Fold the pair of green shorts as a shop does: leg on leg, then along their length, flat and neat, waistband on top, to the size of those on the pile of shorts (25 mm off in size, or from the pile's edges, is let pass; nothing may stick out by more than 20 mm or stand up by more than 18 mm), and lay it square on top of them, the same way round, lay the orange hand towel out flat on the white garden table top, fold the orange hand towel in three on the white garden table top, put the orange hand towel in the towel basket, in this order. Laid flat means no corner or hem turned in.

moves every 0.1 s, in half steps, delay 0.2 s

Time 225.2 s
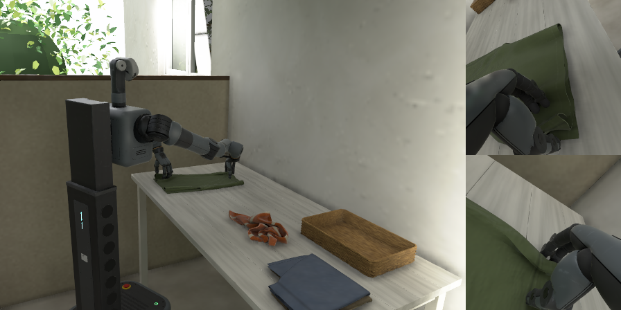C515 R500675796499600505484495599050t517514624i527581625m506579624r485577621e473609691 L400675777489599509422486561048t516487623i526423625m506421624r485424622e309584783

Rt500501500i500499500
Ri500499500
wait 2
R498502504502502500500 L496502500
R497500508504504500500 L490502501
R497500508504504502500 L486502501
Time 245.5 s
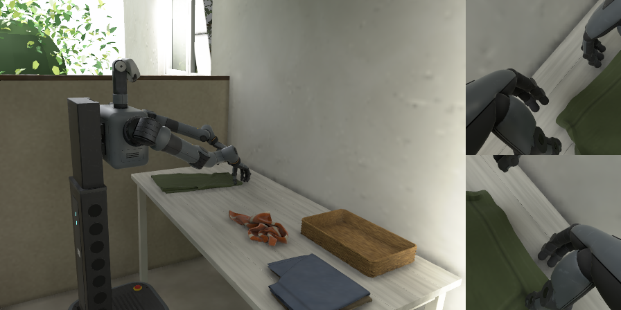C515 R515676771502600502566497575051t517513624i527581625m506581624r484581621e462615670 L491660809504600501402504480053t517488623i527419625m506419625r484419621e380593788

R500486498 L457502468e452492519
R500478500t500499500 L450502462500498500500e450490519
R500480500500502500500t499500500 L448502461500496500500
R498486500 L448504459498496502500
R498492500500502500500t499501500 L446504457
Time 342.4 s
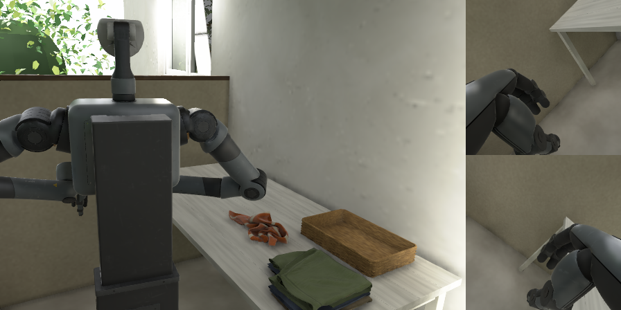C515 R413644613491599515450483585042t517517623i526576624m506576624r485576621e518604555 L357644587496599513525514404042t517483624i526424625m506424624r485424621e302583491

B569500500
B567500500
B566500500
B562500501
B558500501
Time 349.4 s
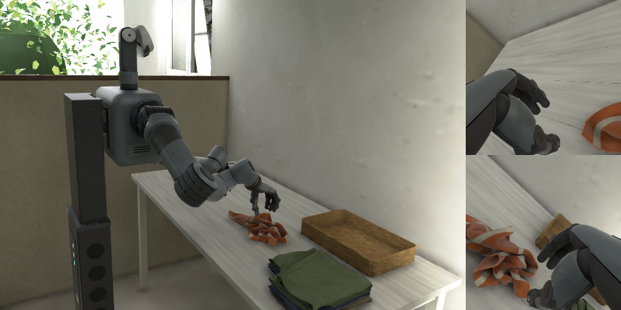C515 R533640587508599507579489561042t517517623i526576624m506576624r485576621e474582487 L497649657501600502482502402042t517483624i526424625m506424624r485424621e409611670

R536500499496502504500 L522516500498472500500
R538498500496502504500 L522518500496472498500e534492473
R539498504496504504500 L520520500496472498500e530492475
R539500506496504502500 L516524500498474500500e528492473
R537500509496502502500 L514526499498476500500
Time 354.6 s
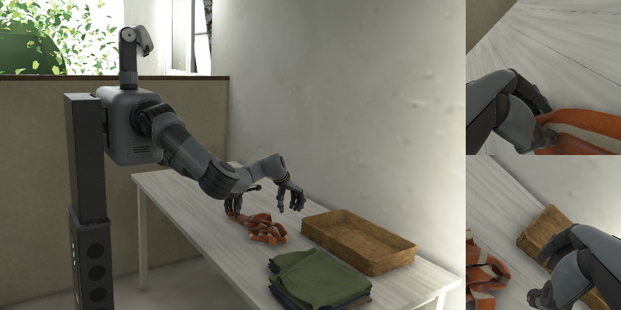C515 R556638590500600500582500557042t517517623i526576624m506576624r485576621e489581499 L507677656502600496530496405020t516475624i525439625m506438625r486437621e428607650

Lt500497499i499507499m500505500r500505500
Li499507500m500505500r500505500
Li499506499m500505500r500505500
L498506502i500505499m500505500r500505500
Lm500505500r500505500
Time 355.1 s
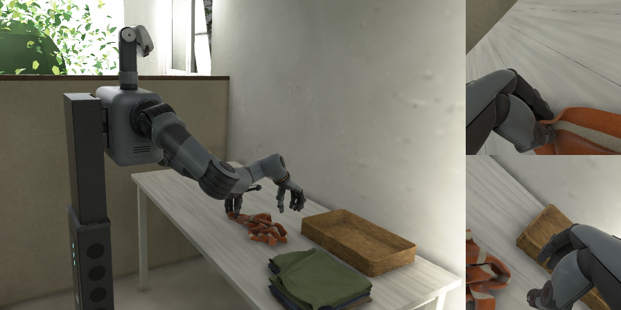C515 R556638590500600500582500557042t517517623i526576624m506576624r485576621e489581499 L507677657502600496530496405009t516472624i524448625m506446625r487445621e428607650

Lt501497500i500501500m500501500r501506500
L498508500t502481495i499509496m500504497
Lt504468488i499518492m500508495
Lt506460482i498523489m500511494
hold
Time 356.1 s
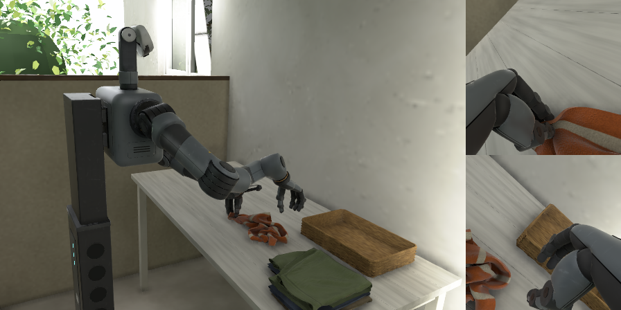C515 R556638590500600500582500557042t517517623i526576624m506576624r485576621e489581499 L507677657501600496530496405002t516468623i524451624m506449625r487453621e428607650

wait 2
L496490504m500515492
L497476506
L499476508502508500500t506460481
L499482512502516500500
L501486514502522500500
L506488518502524500500
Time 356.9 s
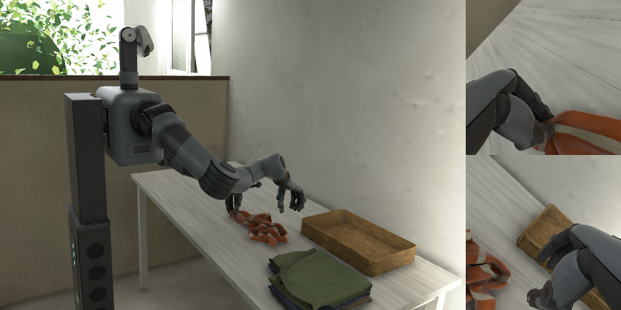C515 R556638590500600500582500557042t517517623i526576624m506576624r485576621e489581499 L507673658501600497528497404001t515467623i524451624m506448627r487453621e426607652

L508490519502526500500
L510492521502528500500
L512494525502528500500
L515494527502530500500
L515496527502530500500
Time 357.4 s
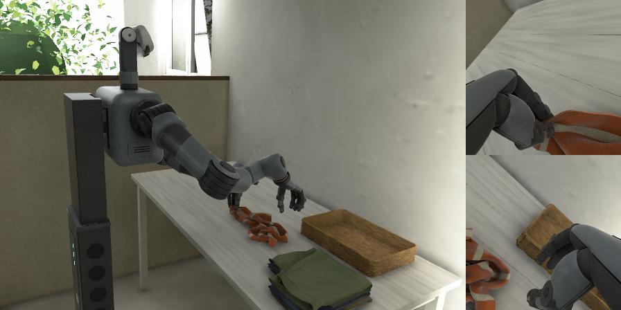C515 R556638590500600500582500557042t517517623i526576624m506576624r485576621e489581499 L508669663500600498505498400000t516467623i524451624m506448627r487453621e422608659

L514498525502530500500e491490537
L514498525502530498500t506461481
L514500525500530498500
L512502523500530500500
L510502523500530500500
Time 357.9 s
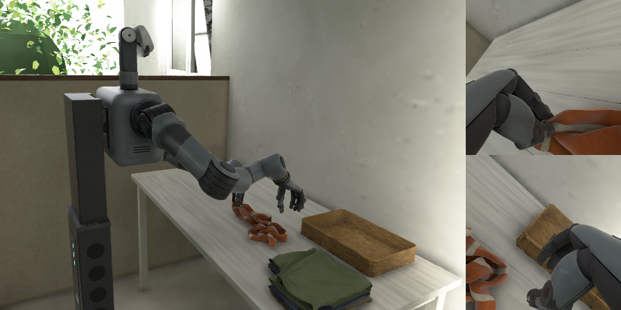C515 R556638590500600500582500557042t517517623i526576624m506576624r485576621e489581499 L512668670500600501477501403000t516466623i524451624m506448627r487453621e420606669

L512502521500530500500
L512502521500530498500
L512502521500528498500
L512504521500526500500
L512504519500526500500
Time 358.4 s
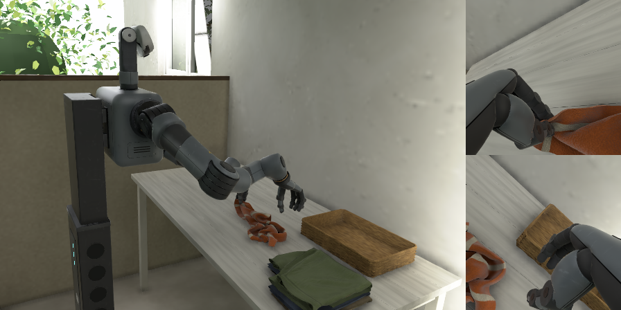C515 R556638590500600500582500557042t517517623i526576624m506576624r485576621e489581499 L516668676500600501450501413000t516466623i524451624m506448627r487453621e416604676

L512504519500526500500
L512504517500526498500
L510504517500524498500e496484522
L507504515498522500500
L509504513500520500500
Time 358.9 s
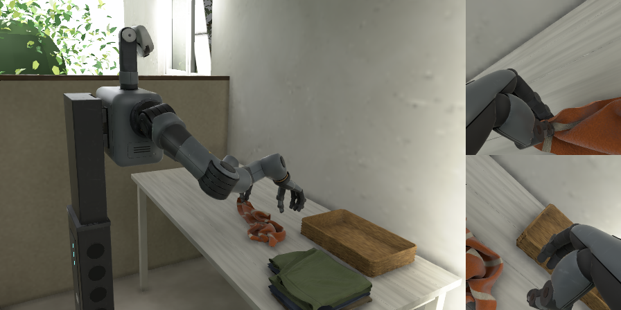C515 R556638590500600500582500557042t517517623i526576624m506576624r485576621e489581499 L519669681500600501430501429000t516466623i524451624m506448627r487453621e415601681

L507504509
hold
hold
hold
hold
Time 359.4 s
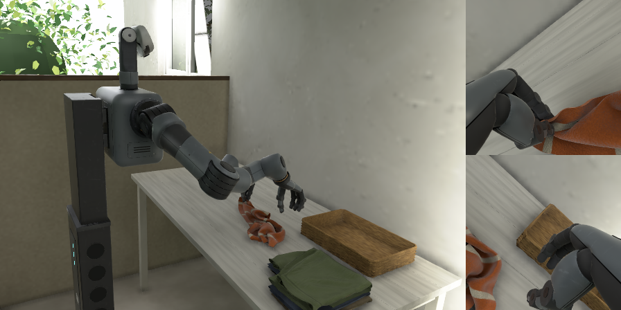C515 R556638590500600500582500557042t517517623i526576624m506576624r485576621e489581499 L521669684500600501421501438000t516466623i524451624m506449627r487453621e415598684

L498502500500502500500
hold
hold
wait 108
R490516519498498502500
R479532538498494504500
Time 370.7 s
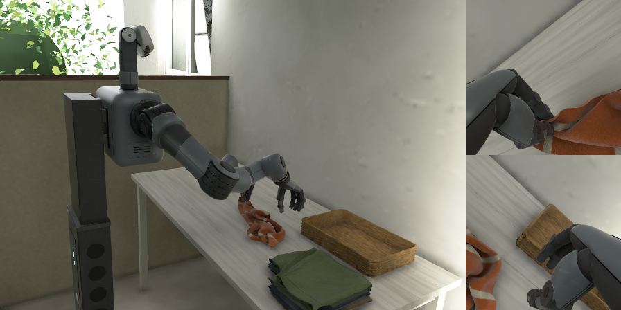C515 R556638590500600500582500557042t517517623i526576624m506576624r485576621e489581499 L521669684500600501421501439000t515466623i524451624m506448627r487453621e414598684

R474540549496492504500 L500502500
R473542551496492504500
R472542549497494506500
R478536542496494504500
R486522525498496502500
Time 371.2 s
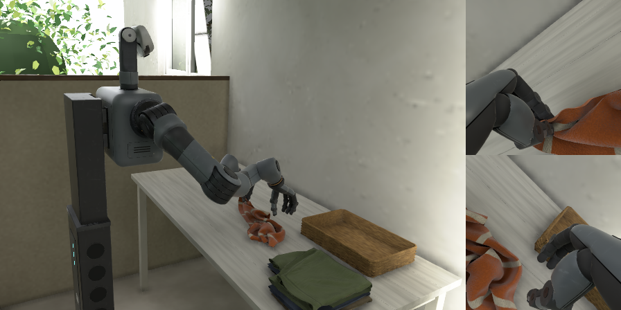C515 R550647601496600497578505562042t517518623i526576624m506576624r485576621e491588506 L521669684500600501421501439000t515466623i524451624m506448627r487453621e414598684

hold
hold
hold
hold
hold
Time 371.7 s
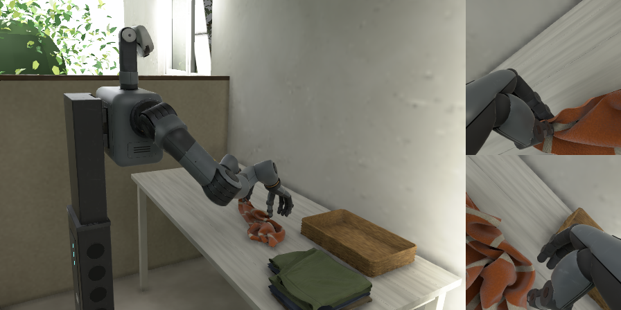C515 R547651606494600495577507564042t517518623i526576624m506576624r485576621e491591511 L521669684500600501421501439000t515466623i524451624m506448627r487453621e414598684

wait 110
R498516500
R496532502
R496544502
R498546502498500502500e499510512
R496548502
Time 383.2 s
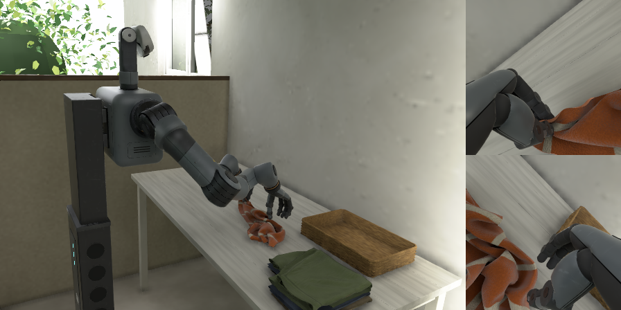C515 R547654606494600495577507563042t517518623i526576624m506576624r485576621e491592512 L521669684500600501421501439000t515466623i524451624m506448627r487453621e414598684

R498548502
R498548498500498500500
R496546498
R498542498
R498536498
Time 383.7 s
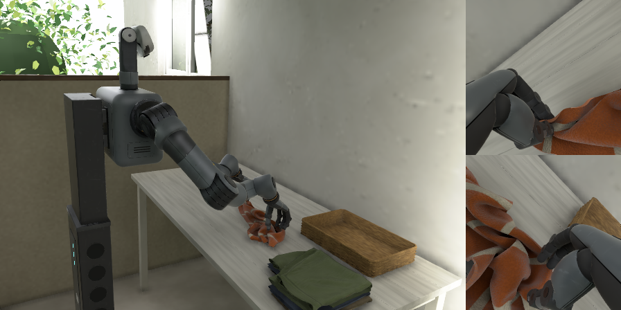C515 R547667606493600494576509564042t517518623i526576624m506576624r485576621e489596515 L521669684500600501421501439000t515466623i524451624m506448627r487453621e414598684

R498522500
hold
hold
hold
hold
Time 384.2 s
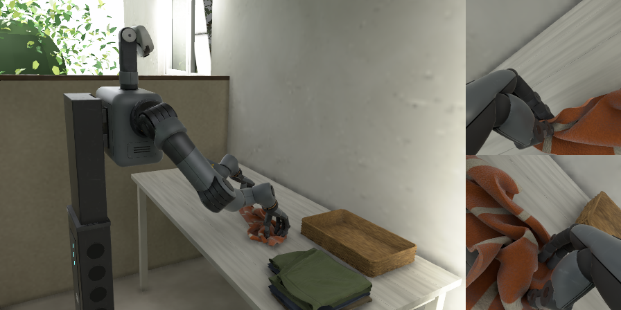C515 R546674606493600495576509564042t516518623i526576624m506576624r485576621e488599517 L521669684500600501421501439000t515466623i524451624m506448627r487453621e414598684

Rt501500500
Rm500500501
hold
R500504500
hold
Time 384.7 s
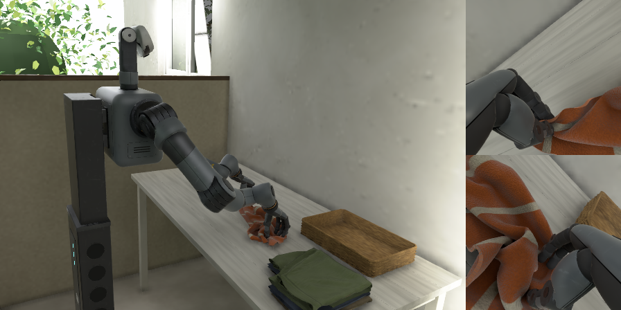C515 R546674606493600494576509564042t517518623i526576624m506576624r485576621e488599517 L521669684500600501421501439000t515466623i524451624m506448627r487453621e414598684

R500504500
R500504500
hold
R500504500
Rt500500501
R500504500
hold
hold
R500504500
hold
Rt500499500
Rt500499499
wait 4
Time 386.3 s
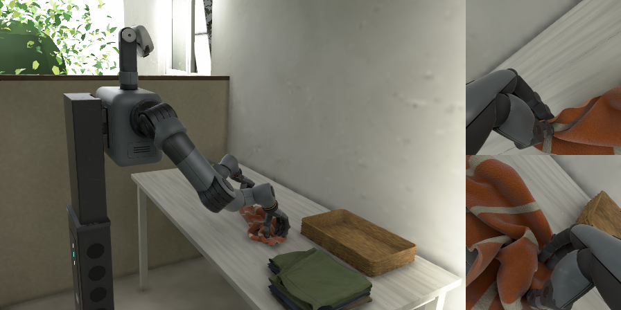C515 R546675606493600494576509564042t517517623i526576624m506576625r485576621e488599518 L521669684500600501421501439000t515466623i524452624m506448627r487453621e414598684

R500504500
hold
Rt500501500
hold
R498504498m500500499
R488504497 L504502502
R477504494 L506502503
R469504491 L508500503
R467502491t501499501m500500501 L508500503
R465502491 L509500505
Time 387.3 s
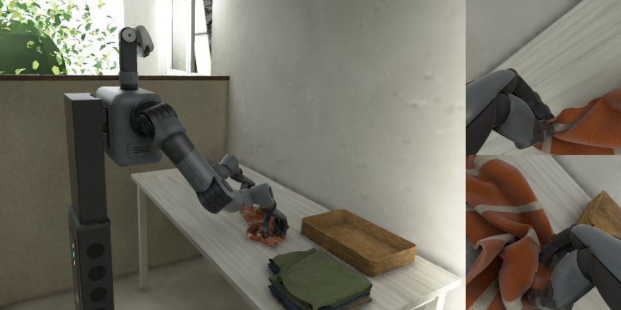C515 R544675605493600494576509564041t517519623i526576624m506576624r485576621e486600516 L522669685500600501421501439000t515466623i524452624m506448627r487453621e415598684

R463504491t501498501 L509500505
R461504490 L511502505
R461502490t500498500 L511502505
R459504490t500498500 L511500505
R459504488 L509500505
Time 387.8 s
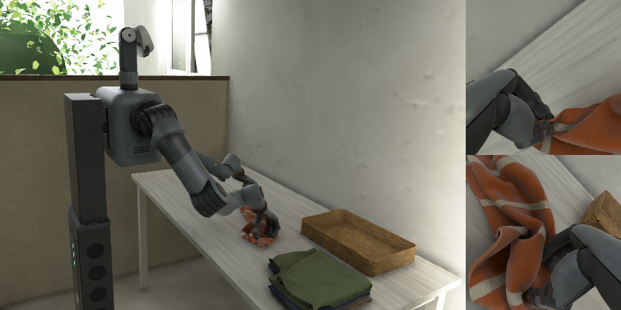C515 R534675603493600494576509564041t517518624i526576624m506576625r485576621e482601511 L524669686500600501421501439000t515466623i524452624m506448627r487453621e417597683

R459502488t500498500 L509502505
R459502490 L511502507
R457504490 L511500507
R457504490 L511500505
R459502488e482496482 L511502505
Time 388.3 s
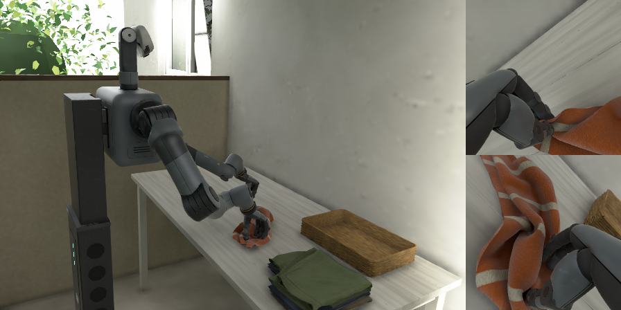C515 R523675600493600494576509564042t517517624i526576624m506576625r485576621e476601505 L527669687500600501421501439000t515466623i524452624m506448627r487453621e420597682

R459502488e482496482 L511502505
R461504490e478500484 L511500505
R461504492e478500484 L511500505
R463502491 L509502505
R463502489 L509502505
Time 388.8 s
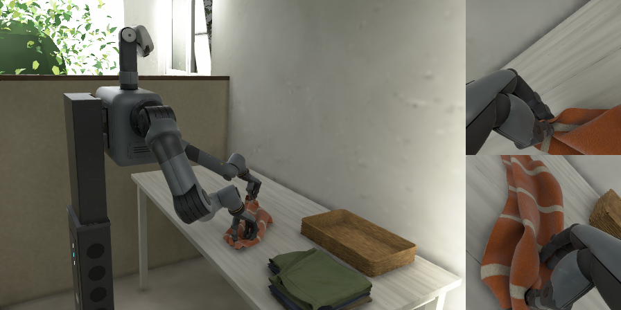C515 R512675596493600494576509564043t517517624i526576624m506576625r485576621e470601500 L530669689500600501421501439000t515466623i524452624m506448627r487453621e423596680

R465502491 L509500505
R467502493t500500499 L508500503
R469502493 L506502503
R473502492t500501500 L506502503
R485502495i500500501
